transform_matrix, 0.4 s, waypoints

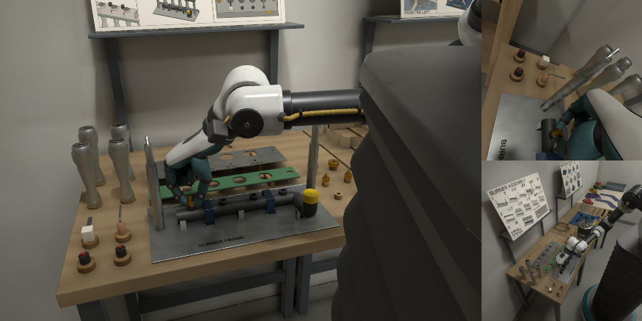R 363 -361 55, -1 0 -100, 100 -9 -1, 2, tips 14 34 124, 17 59 125, 7 44 68, -9 40 60, -21 39 54. Base. Camera 191 156 393, 13 -89 -44, -99 -14 -2
matrix: 0.085 0.996 -0.006 0.363 0.996 -0.085 0.003 -0.361 0.003 -0.006 -1.000 0.055; gripper: 0.002; thumb: 0.014 0.034 0.124; index: 0.017 0.059 0.125; middle: 0.007 0.044 0.068; ring: -0.009 0.040 0.060; little: -0.021 0.039 0.054
base: 0.000 0.000 0.000

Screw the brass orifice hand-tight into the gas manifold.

matrix: 0.810 0.587 0.002 0.363 0.587 -0.810 -0.004 -0.362 0.000 0.004 -1.000 0.056; gripper: 0.000; thumb: 0.016 0.041 0.122; index: 0.017 0.052 0.123; middle: 0.007 0.044 0.065; ring: -0.010 0.041 0.057; little: -0.021 0.040 0.052
